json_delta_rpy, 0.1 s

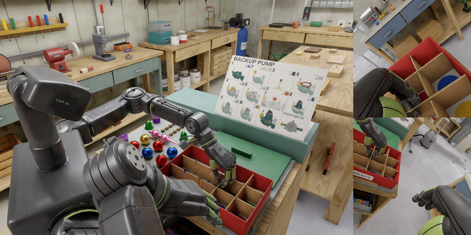R 218 -260 1124, 0 0 -100, 100 0 0, 96, tips 15 -12 123, 21 106 124, 4 106 125, -13 107 122, -28 104 102. L 489 -64 934, 2 -9 -100, -35 93 -9, 1, tips 14 -38 124, 24 -54 125, 6 -54 125, -10 -43 56, -22 -42 51. Base. Camera 72 -526 1531, 41 77 -48, 87 -49 -3

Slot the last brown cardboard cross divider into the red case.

{"left": {"grip": 0.09, "thumb": {"thumb_x": -0.1, "thumb_y": 1.2, "thumb_z": 0.2}, "index": {"index_x": 0.1, "index_y": -1.4, "index_z": 0.2}, "middle": {"middle_x": 0.0, "middle_y": -1.4, "middle_z": 0.2}}}
